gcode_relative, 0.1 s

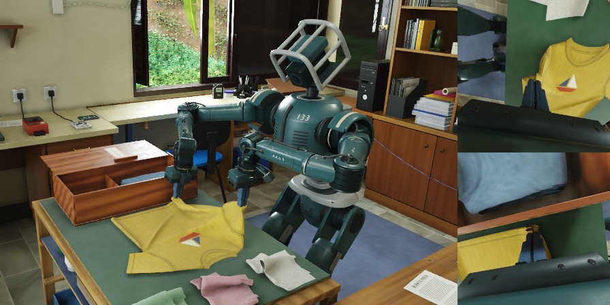R 463 -218 64, 3 -27 -96, -100 1 -4, 2. L 404 98 143, 0 -17 -99, 100 -1 0, 2. Base. Camera 1235 1148 764, -56 -76 -32, -81 58 3

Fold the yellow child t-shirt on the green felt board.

T1 G91 G1 X-1.0 Y0.1 Z1.6 A0.0 B0.0 C0.0 S1.5
T2 G91 G1 X0.1 Y-0.2 Z0.7 A0.0 B0.0 C0.0 S2.3
